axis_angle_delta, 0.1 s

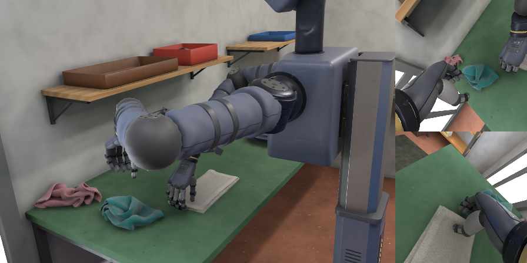R 406 95 23, 1 -9 -100, -2 100 -9, 40, tips 15 19 125, 21 74 125, 4 74 125, -13 75 122, -27 77 109. L 459 289 213, 0 0 -100, -89 45 0, 41, tips 15 -19 124, 21 -75 125, 4 -75 125, -13 -75 122, -28 -78 109. Base. Camera -252 993 647, 53 -79 -32, -84 -54 -5

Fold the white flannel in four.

right position: 0.0 0.0 -0.5; thumb: 0.0 0.0 0.0; index: 0.0 0.0 0.0; middle: 0.0 0.0 0.0; ring: 0.0 0.0 0.0; little: 0.0 0.0 0.0
left position: 0.0 0.0 0.0; thumb: 0.0 0.0 0.0; index: 0.0 0.0 0.0; middle: 0.0 0.0 0.0; ring: 0.0 0.0 0.0; little: 0.0 0.0 0.0
base: 0.0 0.0 0.0
